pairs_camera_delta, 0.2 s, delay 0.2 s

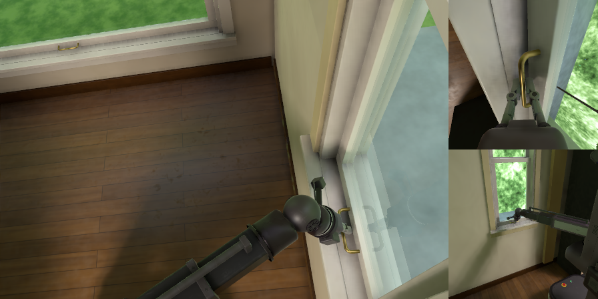R 277 189 921, 63 32 70, 77 -35 -54, 7. Camera 1735, -12 -46 -88

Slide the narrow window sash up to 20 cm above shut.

position x=-5 y=-18 z=-34 rotation rx=+0.2 ry=+0.2 rz=+0.1 grip=-7
